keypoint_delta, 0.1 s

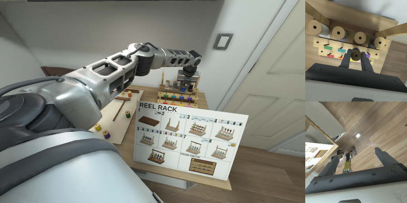R 463 288 -20, 0 100 0, 77 0 -64, 110. L 204 385 549, 5 97 25, 98 0 -19, 29. Base. Head 40 43. Camera 552, 0 68 73, 100 0 0

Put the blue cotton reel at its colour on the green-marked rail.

R500500500 L500512500490500502510500498
